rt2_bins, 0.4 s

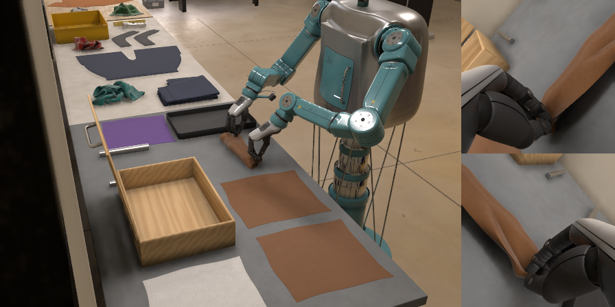R 468 -107 886, 1 1 -100, 98 22 2, 0, tips 16 44 123, 22 57 125, 5 56 124. L 468 102 886, 0 0 -100, -99 13 0, 0, tips 15 -46 122, 21 -54 125, 4 -51 123. Base. Camera 1080 1492 1736, -30 -82 -48, -94 34 0

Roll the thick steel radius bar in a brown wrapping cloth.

0 126 128 125 128 128 128 255 128 128 128 128 128 128 128 128 128 126 128 126 128 128 128 255 128 128 128 128 128 128 128 128 128 128 128 128
